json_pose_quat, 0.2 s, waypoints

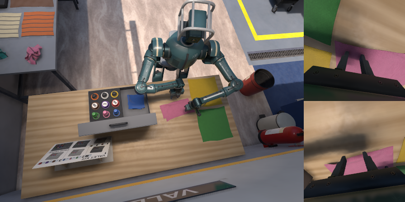R 325 -28 48, 17 3 -98, -18 98 0, 50. L 431 93 17, 0 0 -100, 22 -97 0, 34. Base. Camera 769 -368 1287, -31 11 -94, 4 99 10
{"right": {"position": [0.325, -0.028, 0.048], "rotation": [0.088, -0.091, 0.992, 0.008], "gripper": 0.050}, "left": {"position": [0.431, 0.093, 0.017], "rotation": [0.002, 0.994, 0.113, -0.001], "gripper": 0.034}, "base": [0.000, 0.000, 0.000]}

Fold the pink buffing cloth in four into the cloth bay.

{"right": {"position": [0.326, -0.028, 0.048]}, "left": {"position": [0.431, 0.093, 0.011], "rotation": [0.002, 0.994, 0.113, 0.000]}}
